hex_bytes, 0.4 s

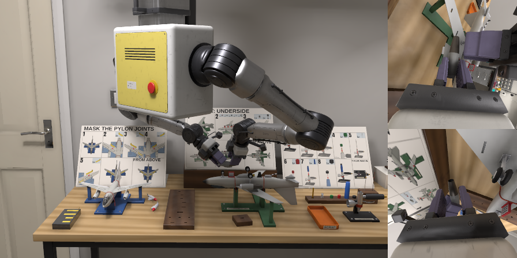R 169 461 1542, -19 85 50, 13 52 -84, 31. L 117 476 1554, 70 63 -33, 23 -63 -74, 20. Base. Camera 643, 0 21 98, 100 0 0

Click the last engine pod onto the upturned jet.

80281190787B7FF81DABA800800800800800800FF3800800800
